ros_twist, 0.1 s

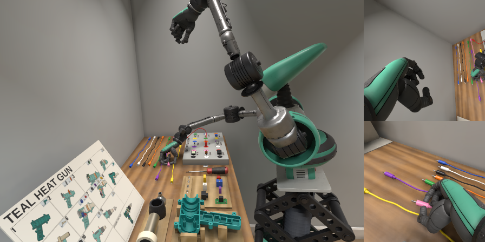R 601 73 -4, -21 44 -87, 91 42 -1, 1, tips 18 34 106, 19 56 107, 6 43 72, -10 40 64, -21 39 58. L 477 137 598, 34 20 -92, -72 68 -12, 11, tips 18 -28 106, 18 -65 108, 6 -43 75, -10 -40 66, -21 -39 60. Base. Camera 126 1005 536, 37 -89 -27, -93 -37 -5

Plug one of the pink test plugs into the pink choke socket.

right_twist: {linear: {x: -0.001, y: -0.002, z: 0.010}, angular: {x: 0.00, y: 0.00, z: 0.00}}
right_gripper: {position: 0.000}
right_thumb: {thumb_x: 0.000, thumb_y: 0.000, thumb_z: 0.000}
right_index: {index_x: 0.000, index_y: 0.000, index_z: 0.000}
right_middle: {middle_x: 0.001, middle_y: 0.001, middle_z: -0.019}
right_ring: {ring_x: 0.000, ring_y: -0.001, ring_z: -0.019}
right_little: {little_x: 0.003, little_y: 0.005, little_z: -0.018}
left_twist: {linear: {x: 0.000, y: 0.000, z: 0.000}, angular: {x: 0.00, y: 0.00, z: 0.00}}
left_gripper: {position: 0.011}
left_thumb: {thumb_x: 0.000, thumb_y: 0.000, thumb_z: 0.000}
left_index: {index_x: 0.000, index_y: 0.000, index_z: 0.000}
left_middle: {middle_x: 0.000, middle_y: 0.000, middle_z: 0.000}
left_ring: {ring_x: 0.000, ring_y: 0.000, ring_z: 0.000}
left_little: {little_x: 0.000, little_y: 0.000, little_z: 0.000}
cmd_vel: {linear: {x: 0.000, y: 0.000}, angular: {z: 0.00}}
